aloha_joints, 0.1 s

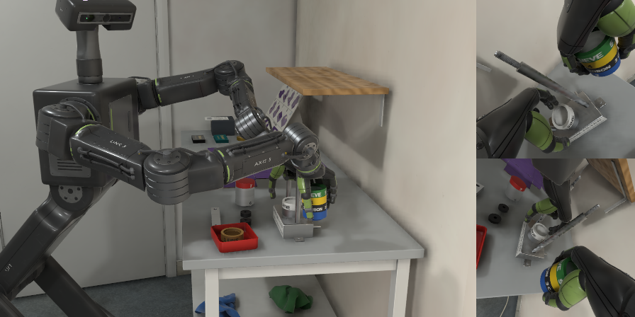R joints 78 28 -70 67 95 -65 -46, 609 -90 108, 14 -1 -99, 22 97 3, 50, tips 15 12 125, 22 76 125, 4 78 125, -12 72 122, -27 73 109. L joints 103 12 -111 91 65 -82 96, 541 41 99, -3 15 -99, -97 -25 -1, 66, tips 15 -7 124, 24 -87 126, 6 -87 126, -10 -40 66, -21 -39 59. Torso joints 376. Base. Camera 598 -1274 558, -14 95 -27, 99 15 0
[1.806, 0.208, -1.938, 1.596, 1.139, -1.438, 1.670, 0.68, 0.015, -0.007, 0.124, 0.024, -0.087, 0.126, 0.006, -0.087, 0.126, -0.010, -0.040, 0.066, -0.021, -0.039, 0.059, 1.362, 0.484, -1.216, 1.177, 1.656, -1.142, -0.805, 0.52, 0.015, 0.012, 0.125, 0.022, 0.076, 0.125, 0.004, 0.078, 0.125, -0.012, 0.072, 0.122, -0.027, 0.073, 0.109, 0.376, 0.000, 0.000, 0.000]

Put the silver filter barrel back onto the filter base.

[1.819, 0.208, -1.915, 1.736, 1.143, -1.517, 1.784, 0.68, 0.015, -0.006, 0.124, 0.024, -0.088, 0.126, 0.006, -0.087, 0.126, -0.010, -0.040, 0.065, -0.021, -0.039, 0.059, 1.363, 0.485, -1.216, 1.179, 1.656, -1.142, -0.804, 0.36, 0.017, 0.036, 0.121, 0.021, 0.063, 0.123, 0.004, 0.070, 0.123, -0.012, 0.071, 0.121, -0.027, 0.073, 0.109, 0.376, 0.000, 0.000, 0.000]
